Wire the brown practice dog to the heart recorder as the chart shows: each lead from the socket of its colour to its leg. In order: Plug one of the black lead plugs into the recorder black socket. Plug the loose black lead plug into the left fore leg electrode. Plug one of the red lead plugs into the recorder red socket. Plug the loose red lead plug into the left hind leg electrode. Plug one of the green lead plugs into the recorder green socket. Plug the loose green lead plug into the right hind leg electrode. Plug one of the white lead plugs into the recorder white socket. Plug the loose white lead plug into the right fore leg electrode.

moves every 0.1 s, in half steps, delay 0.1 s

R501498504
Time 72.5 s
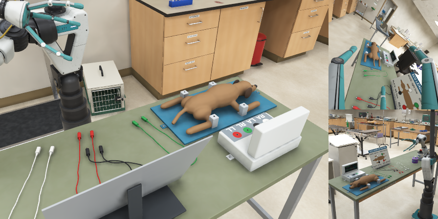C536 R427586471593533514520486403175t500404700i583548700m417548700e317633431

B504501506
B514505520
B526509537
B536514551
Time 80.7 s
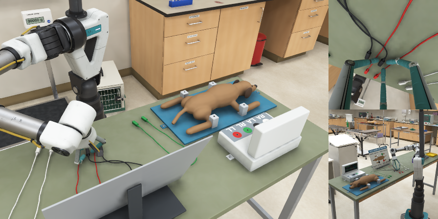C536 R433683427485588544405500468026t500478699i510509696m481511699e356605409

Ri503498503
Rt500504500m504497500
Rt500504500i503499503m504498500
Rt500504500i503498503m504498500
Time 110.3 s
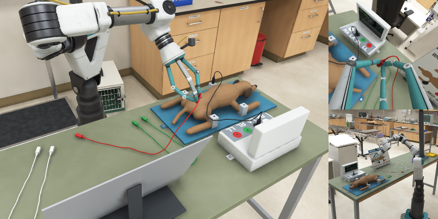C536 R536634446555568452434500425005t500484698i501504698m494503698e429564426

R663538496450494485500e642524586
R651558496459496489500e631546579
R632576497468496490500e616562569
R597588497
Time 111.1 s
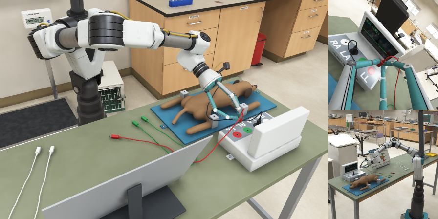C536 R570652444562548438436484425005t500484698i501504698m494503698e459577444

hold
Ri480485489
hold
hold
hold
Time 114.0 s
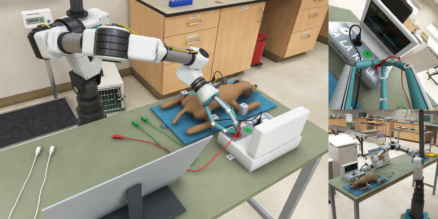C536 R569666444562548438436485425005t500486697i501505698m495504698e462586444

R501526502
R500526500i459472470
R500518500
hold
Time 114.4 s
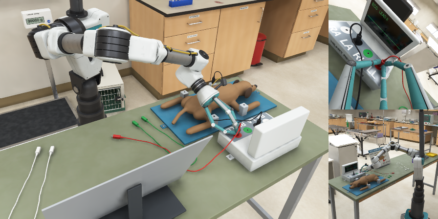C536 R570667444562547438436486425005t500486697i502505698m495504698e462587444

hold
R498526501t500518494i478485488m523486488
R499534498t500499500i499500500m500500501
R499534498i501500500m499500500
R498524499t500498500i498499499m496499500
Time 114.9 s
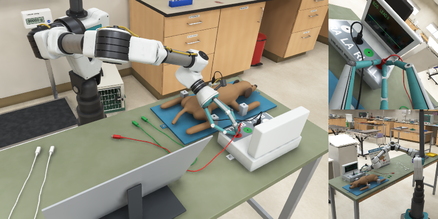C536 R569669444562548438436485425011t500484697i509508701m502507697e463588444

R491496505t500498500i495499498m491499501
R477468515t500501500i492498498m491499502e486468496
R455432524t500494500i499501498m482503503
R431396528500500500500t500491501i508504499m475507503
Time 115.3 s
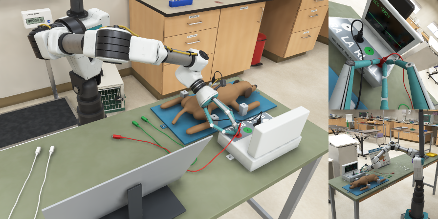C536 R567666445561549438436485425011t500482697i506508699m494506698e461584443

R410378526503500512500t500491502i512504500m485506501
R391382519508500527500t500497502m494503501
R375394513514500542500t500501501i504500500m501500500
R362408511519498553500t500503500i502500500
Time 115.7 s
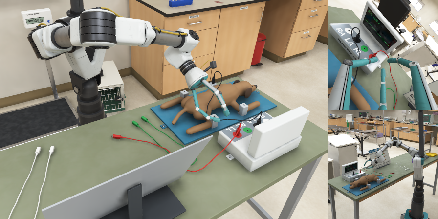C536 R551648448556557440438480424034t500474699i518511699m479512700e449569438

R355422509524498560500t500503500
R352436507525496564500
R352452505527494565500e417478457
R354466505532492566500e425494457
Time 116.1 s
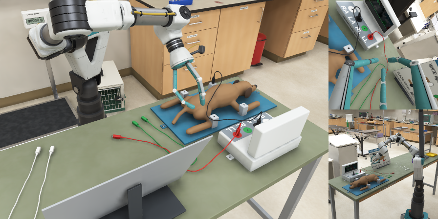C536 R526639449535578449447471420033t500477699i519511699m480511699e434562431

R357478502533490565500e433508457
R359490501535490565500e439520455
R361502501539488562500e444528456
R360514499541488561500
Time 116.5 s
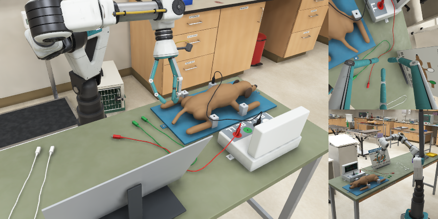C536 R498638450503595468464471411033t500477699i519511699m480511699e424563424

R360528499543488561500
R360544497542488559500
R364566498543488554500
R373586499544490550500
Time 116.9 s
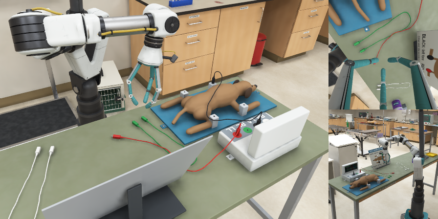C536 R477645450478597487477481405033t500477699i519511699m480511699e416572416

R392604500540492545500e467588458
R416616499536492538500e479586464
R444614502527494528500e495576476
R467602501518496518500e499562484
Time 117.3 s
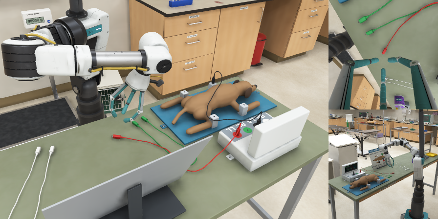C536 R461662450457590504484497401033t500477699i519511699m480511699e412585410

R482568503
R492536502
hold
hold
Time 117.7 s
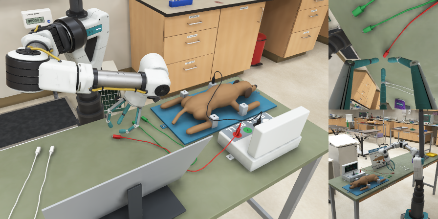C536 R459670450454588507485500401033t500477699i519511699m480511699e412590409

hold
hold
R499526498500496500500
R499554496500494500500
R498566494500494500500
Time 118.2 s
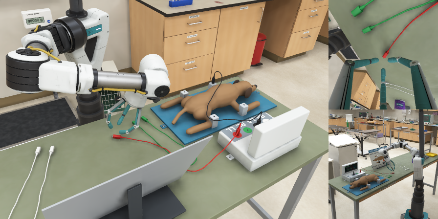C536 R459674450454588507486500401033t500477699i519511699m480511699e413592409

R499560498
R498544501
R499530502
hold
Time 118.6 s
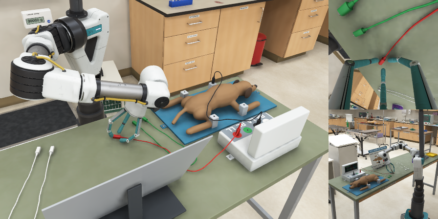C536 R459682449454588506487500401030t500477699i516511698m480511699e414595409

R497512503i506501503
Rt500504500i503499503m504498500
Ri504499504
Rt500504500i504499504m504498500
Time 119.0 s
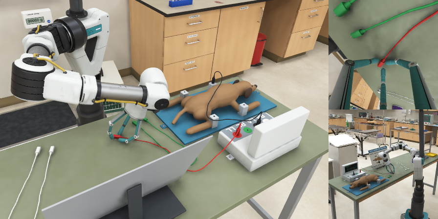C536 R459683449454589506488500401023t500479699i509508696m482510699e414596409

Rt500504500i503499503m504498500
Rt500504500i503498503m504498500
Rt500504500i502498503m504498500
Rt500504500m504498500
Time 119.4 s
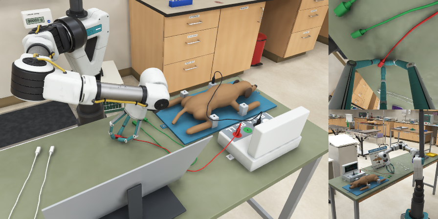C536 R459683449454588506488500401015t500482699i506507697m487508699e414596409

Rt500499500i506501502m504498500
Rm504498500
Rm504497500
Rm504497500
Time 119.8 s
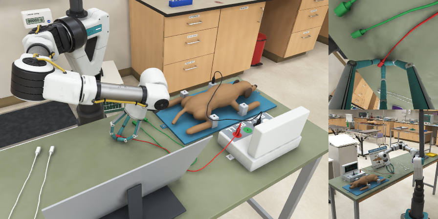C536 R459683449454588506488501401011t500482699i505506697m491506700e414596409

Rt500504499i499497500m505496498
Rt500515495i486489494m517489491
Rt500525490i474483486m529483483
Rt500528489i472481484m531481482
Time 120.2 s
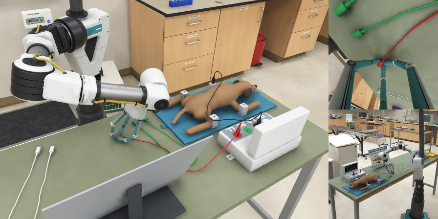C536 R459683449454588506488501401007t500483698i504504697m495504698e414596409

hold
Rt500526490
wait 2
R504472505498500499500
R510440514494500493500e497466505
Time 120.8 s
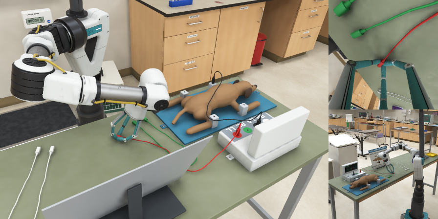C536 R459683449454588506488501401005t500484698i503504697m495504698e414596409

R520398527489500482500t500523492i477483487m526482486e488442508
R529372544483502470500t500518494i483486491m519486490e479422512
R540360559479504456500e478416517
R550362571475506449500e481408522
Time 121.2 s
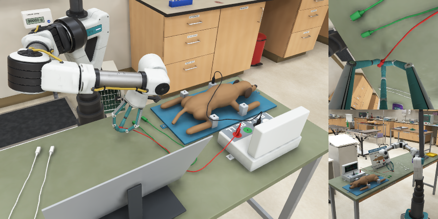C536 R463669453463593501487496401006t500484698i503504697m495504698e412585410

R559374581475506443500
R564388585474506439500
R570404590475506436500
R573418593477506436500t500520494i482484490m521485489
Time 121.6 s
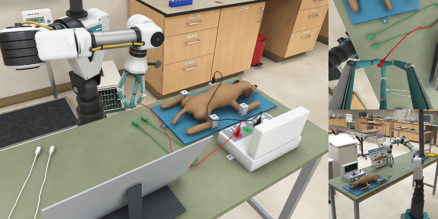C536 R474650464494599488481487403006t500484698i503504697m495504698e412571416

R576432597479506435500t500522492i479482487m524483486e530420554
R578442598479506435500t500520493i482484489m521485488
R581454601481506435500t500523491i479483487m524483486
R584464605483504434500t500526490i476481485m527481484
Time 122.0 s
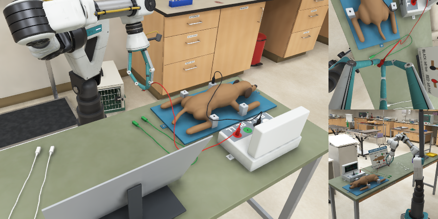C536 R488638478528593475472483405005t500484698i503504696m495503698e420557426

R592476609483504434500t500519494i484485491m519486490
R597488613484504432500t500520493i482484490m520485489
R601508619485502434500t500519494i484485491m519486490e622450648
R603528620487500435500
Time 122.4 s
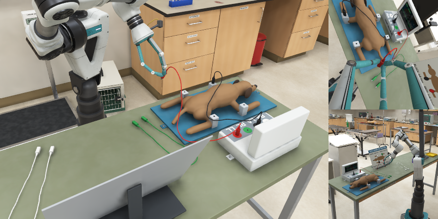C536 R507634496561571465463487408005t500484698i503504696m495503698e436547445

R596556610490498445500t500522492i481483489m522484488
R584580594493498454500t500525490i477481486m525482485
R559592568496498470500t500528489i474480484m528480483
R535590542
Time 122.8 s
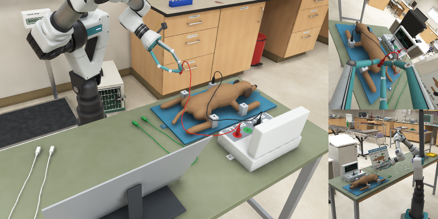C536 R522641510576552462461492408005t500484698i502504696m495503698e457550470

R514564521i475479484
R505536509t500519493i484484490m520485489e525522520
Rt500518494i485485491m518485490e509508508
Rt500519493
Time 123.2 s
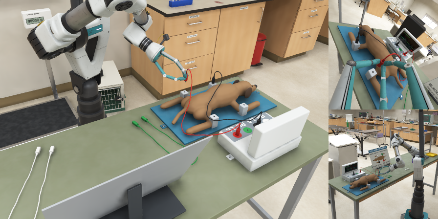C536 R525651514579548462461493408005t500483698i502503696m495503698e464555476

R499500502
hold
R498502501
R498514501502500499500
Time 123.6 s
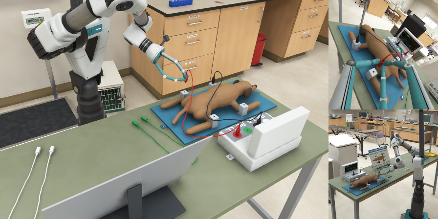C536 R525652514579548463461493408005t500483698i502503696m494503698e464556476

R498532499
R497544497502502501500i485484491
R497548497
R498542499
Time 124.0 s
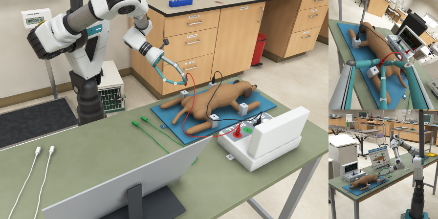C536 R525658513579549463460494408005t500483698i503503696m495503698e467560477

R498534501
R499526502
R499522502
R499522502
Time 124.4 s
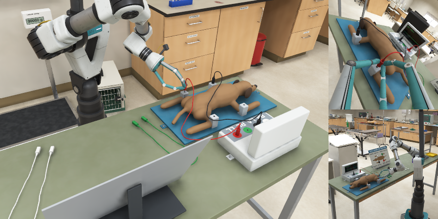C536 R524663513579549463460494408005t500483698i503503696m495503698e469563478

R499522502e509510510
Rt500522493i484483490m519485490e506508507
R501512502t500525491i480481487m521483488
R500510500t501528489i476480485m523481486
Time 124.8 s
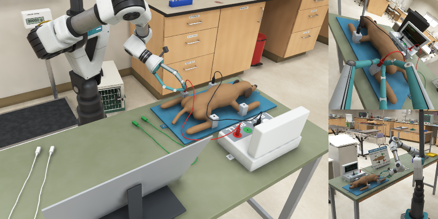C536 R524665513579549463460495409005t500483698i504502696m496502698e470564479

R500508500t501529488i474479483m524480485
Rt501528489
hold
Rt501534486i469476479m530477481
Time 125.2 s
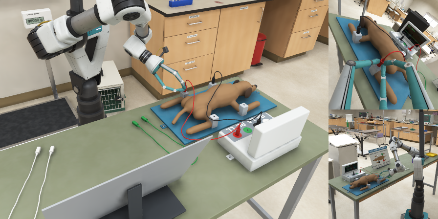C536 R524665513579549463460495409004t500483698i503502696m496502698e470564479

R498508501t501542480i460471470m545474468
R498510499t501543479i458471468m546474466
R499512498m546473466
R498514499t501541481i458470468
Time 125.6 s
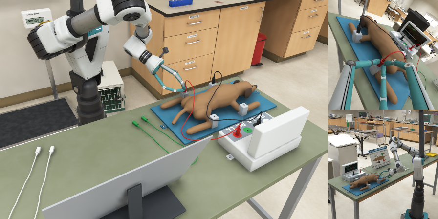C536 R524666513579549463460495408004t500484697i503503696m497503698e470565479

R498518499i457474469
R498520499
hold
hold
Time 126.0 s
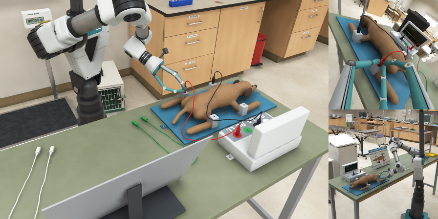C536 R525666513579548463460495408004t500484697i503503696m497503697e471566480

Ri456473469
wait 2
R498522494t500522492i476485487m524485486
R498528494t500501500i499500500m500500501
R500528494t500499500i500501500m499501500
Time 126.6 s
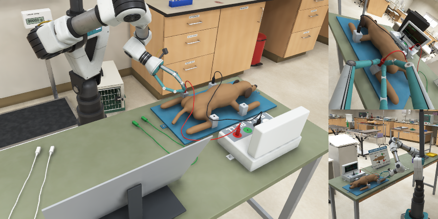C536 R524667513579548463460496408005t500483697i506503697m499503697e471567480

R498516494t500499500i499501500m497501501
R488490501t500499500i497500499m494502502
R474464505501500504500t500501500i496500499m494501502
R462424505506500507500t500496500i504503499m487505502
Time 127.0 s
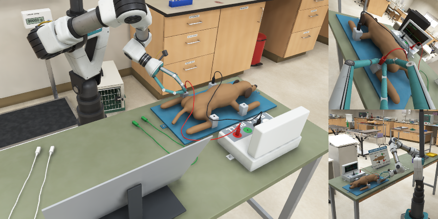C536 R524668513579549463460495408012t500479698i509505698m498504697e471566479

R451386497512502511500t500494501i509505501m484507502e423416422
R447372482525502522500t500493501m487506501e386414371
R444374466537504533500t500498501i506503502
R444388452545506541500t500501501i503502501m498501500
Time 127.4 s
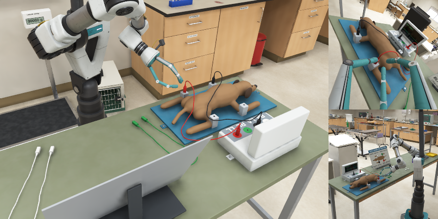C536 R515651511572561468459500409033t500473699i517510699m482511699e456553463

R443404441548506544500t500503501
R444424435551508546500t500504500
R443442433549510546500t500503500i501500500
R445462431547512549500
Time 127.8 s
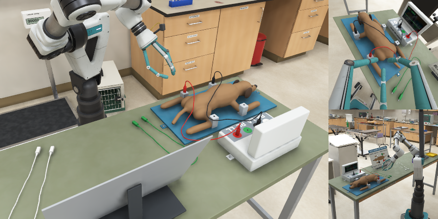C536 R506640503556581482454512412032t500477699i519511699m481511699e433557434

R446480430546512551500
R448502428542512552500
R448520430540514553500e441584432
R451538433539514555500e455582444
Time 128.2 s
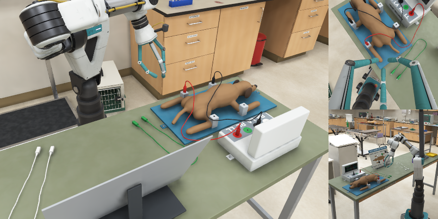C536 R496638492530595500444518419032t500478700i519511699m481511699e421570419

R457554438537514556500
R463572444535514556500
R469588449531516558500
R476604459529514558500
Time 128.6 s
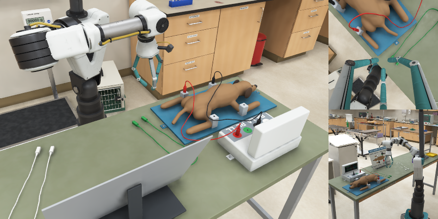C536 R487647483501598519433515428032t500478700i519511699m481511699e418583413

R482614468527514557500
R490612480520510546500e537576498
R495600489514508533500
R497566497
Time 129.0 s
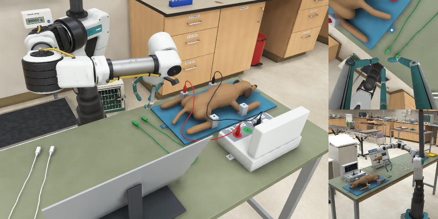C536 R483664478474591534425503434032t500478700i519511699m481511699e424595412

R496536501502502508500
hold
hold
hold
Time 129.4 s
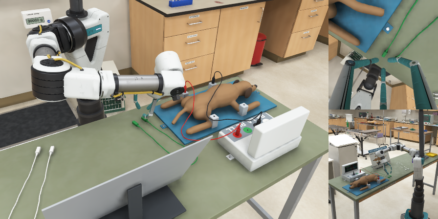C536 R482671478469588536424500435032t500478700i519511699m481511699e425598412

R501498502
R501502502
R499526502500498500500
R499552504500496500500
R497564505
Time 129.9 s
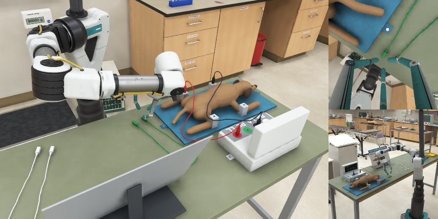C536 R482673478469588535424500435032t500478700i519511699m481511699e425600412

R499560504500496500500
R499544504
R499530504
R499518502
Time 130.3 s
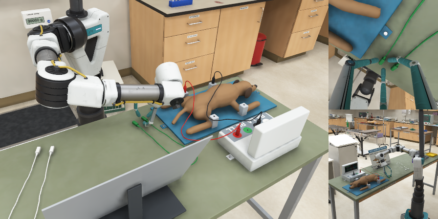C536 R482682478469588535426500433029t500478700i516511698m481511699e427604412

Ri506501503
Rt500505500i503499503m503498500
Ri504499504
Rt500505500i504499504
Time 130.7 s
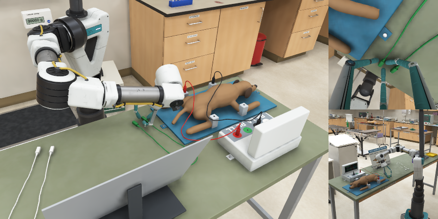C536 R482683478469588535426500433022t500480700i509508696m483510699e427604412

Rt500505500i503499503m503498500
Rt500505500i502498503m503498501
Rt500501500i502498503m503498501
Ri506501502m504498500
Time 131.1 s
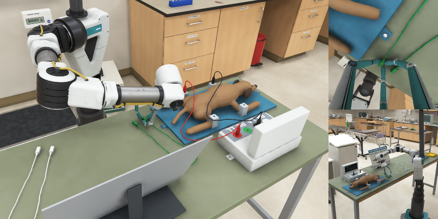C536 R482683478469588535426501433015t500484700i506507698m486508700e427604412

Rm505497500
Rm505497500
Ri507501502m505497500
Rt500506498i498496499m507495496
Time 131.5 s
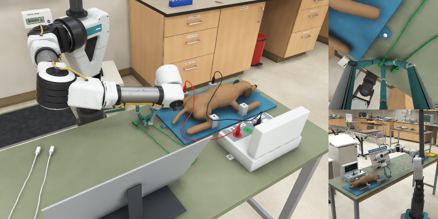C536 R482683478469588535426501433012t500483700i506506697m491506700e427605412

Rt500517494i485488493m519488490
Rt500528489i473481486m529481483
Rt500530488i471481484m528481484
Rt500529488i473481484m527481484
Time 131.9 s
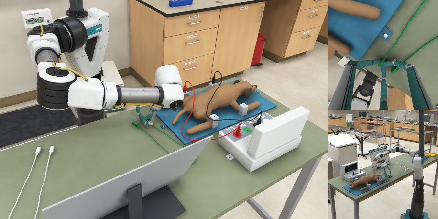C536 R482683478469588535426501433006t500485698i503505696m495505698e427605412

Rt500528489i474481485
Rt500527489i475481485m530481482
hold
hold
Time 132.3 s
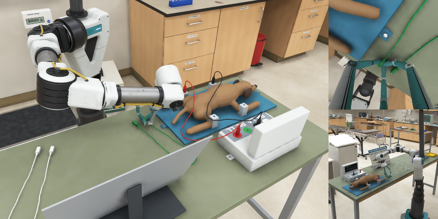C536 R482683478469588535426501433005t500485698i503505696m495505698e427605412

R504476499496500501500
R512446499495500497500
R528406496487500489500t500524491i479482488m526483485e504440507
R543382496479498479500t500519494i485485492m520486490e506418513
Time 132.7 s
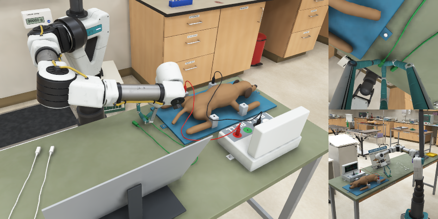C536 R484677477470590533426500433005t500485698i503505696m496505698e427601413

R560368493471498471500e511400522
R576368488463496465500e513398530
R589376485459496460500i484486491e520394540
R597386484457496458500e520402542
